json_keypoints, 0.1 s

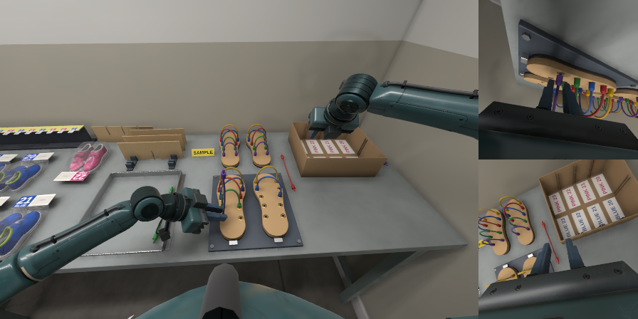R 581 -288 216, 54 -9 -84, -20 -98 -2, 30. L 421 27 64, 23 -74 -63, 95 30 0, 18. Base. Camera 113 -6 540, 75 -5 -66, -7 -100 0
{"right": {"points": [516.2, -276.6, 316.4, 586.0, -263.5, 216.5, 576.0, -312.1, 215.5]}, "left": {"points": [393.2, 115.1, 140.2, 439.1, 32.3, 64.0, 402.7, 20.9, 64.0]}, "base": [0.0, 0.0, 0.000]}

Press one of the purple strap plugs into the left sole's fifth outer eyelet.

{"right": {"points": [516.3, -276.5, 316.4, 586.0, -263.4, 216.5, 576.0, -312.0, 215.5]}, "left": {"points": [394.8, 110.0, 148.1, 440.7, 27.1, 72.0, 404.4, 15.8, 72.0]}, "base": [-0.1, 0.1, 0.000]}
